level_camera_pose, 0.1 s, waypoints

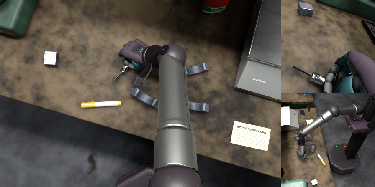R -37 853 210, -15 98 -17, -74 0 67, 0, tips 17 38 106, 19 52 109, 7 45 63, -10 43 56, -22 42 51. Camera 864, 1 99 13, 100 -1 0
R491713303485598483426500567000t500500500i500500500m500500500r500500500l500500500

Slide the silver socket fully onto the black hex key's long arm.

R491716302485598483426500567000t500509495i502491494m500499501r500499501l500500501
